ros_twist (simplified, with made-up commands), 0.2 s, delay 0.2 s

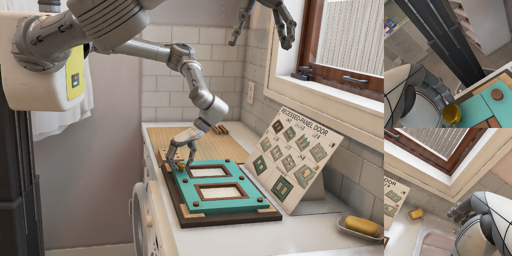R 626 -317 527, 0 0 -100, 99 -10 0, 104, tips 9 -10 133, 25 112 135, 7 113 135, -11 113 131. L 474 35 76, 1 1 -100, 98 22 1, 34, tips 15 -26 134, 25 -77 135, 6 -76 135, -12 -76 132. Base. Camera 423 -1147 560, 7 96 -28, 100 -6 5

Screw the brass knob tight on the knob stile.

right_twist: {linear: {x: 0.000, y: 0.000, z: 0.000}, angular: {x: 0.00, y: 0.00, z: 0.00}}
right_gripper: {position: 0.104}
right_thumb: {thumb_x: 0.000, thumb_y: 0.000, thumb_z: 0.000}
right_index: {index_x: 0.000, index_y: 0.000, index_z: 0.000}
right_middle: {middle_x: 0.000, middle_y: 0.000, middle_z: 0.000}
right_ring: {ring_x: 0.000, ring_y: 0.000, ring_z: 0.000}
left_twist: {linear: {x: -0.002, y: 0.006, z: -0.003}, angular: {x: 0.01, y: 0.00, z: 1.86}}
left_gripper: {position: 0.034}
left_thumb: {thumb_x: 0.000, thumb_y: 0.000, thumb_z: 0.000}
left_index: {index_x: 0.000, index_y: 0.000, index_z: 0.000}
left_middle: {middle_x: 0.000, middle_y: 0.000, middle_z: 0.000}
left_ring: {ring_x: 0.000, ring_y: 0.000, ring_z: 0.000}
cmd_vel: {linear: {x: 0.000, y: 0.000}, angular: {z: 0.00}}
